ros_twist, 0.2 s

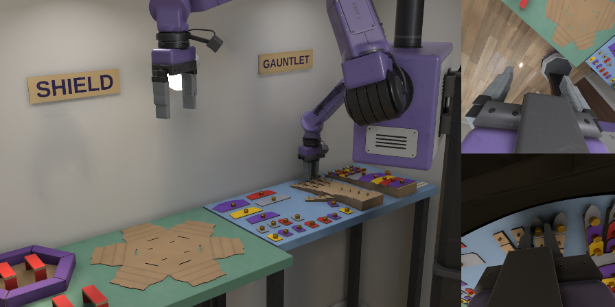R 442 -547 24, 0 0 -100, -51 -86 0, 23. L 444 383 467, 0 0 -100, 0 -100 0, 94. Base. Camera -135 1314 687, 42 -86 -28, -90 -44 -2

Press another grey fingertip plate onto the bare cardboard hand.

right_twist: {linear: {x: 0.000, y: 0.002, z: 0.036}, angular: {x: 0.00, y: 0.00, z: 0.00}}
right_gripper: {position: 0.029}
left_twist: {linear: {x: 0.000, y: 0.000, z: 0.000}, angular: {x: 0.00, y: 0.00, z: 0.00}}
left_gripper: {position: 0.094}
cmd_vel: {linear: {x: 0.000, y: 0.000}, angular: {z: 0.00}}
